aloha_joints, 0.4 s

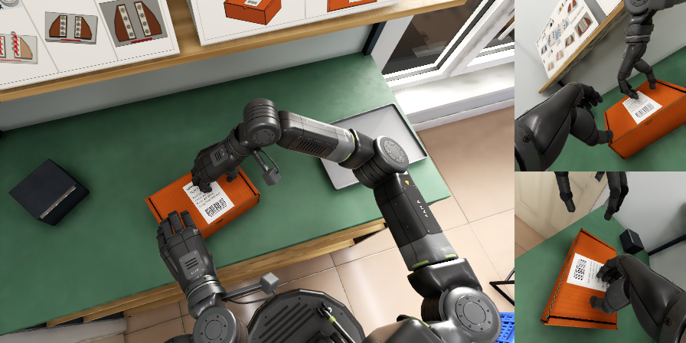R joints 92 26 -59 83 91 -80 -21, 564 -39 950, 3 1 -100, 27 96 1, 39, tips 14 20 124, 21 74 125, 4 74 125, -13 75 122, -27 77 109. L joints 109 41 -80 137 38 -91 84, 483 80 1018, 52 -7 -85, -84 13 -52, 61, tips 15 -9 124, 21 -85 125, 4 -85 125, -12 -86 122, -27 -88 109. Torso joints 178. Base. Camera 308 65 1652, 29 -26 -92, -61 -79 3
[1.905, 0.713, -1.397, 2.395, 0.662, -1.596, 1.468, 0.64, 0.015, -0.009, 0.124, 0.021, -0.085, 0.125, 0.004, -0.085, 0.125, -0.012, -0.086, 0.122, -0.027, -0.088, 0.109, 1.602, 0.450, -1.033, 1.441, 1.586, -1.396, -0.365, 0.41, 0.014, 0.020, 0.124, 0.021, 0.074, 0.125, 0.004, 0.074, 0.125, -0.013, 0.075, 0.122, -0.027, 0.077, 0.109, 0.178, 0.000, 0.000, 0.000]

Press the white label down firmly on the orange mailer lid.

[1.912, 1.068, -1.322, 2.378, 0.922, -1.295, 1.170, 0.65, 0.015, -0.008, 0.124, 0.021, -0.086, 0.125, 0.004, -0.086, 0.125, -0.012, -0.087, 0.122, -0.027, -0.088, 0.109, 1.562, 0.477, -1.038, 1.510, 1.568, -1.373, -0.335, 0.41, 0.014, 0.020, 0.124, 0.021, 0.074, 0.126, 0.004, 0.074, 0.126, -0.013, 0.075, 0.122, -0.027, 0.077, 0.109, 0.177, 0.000, 0.000, 0.000]
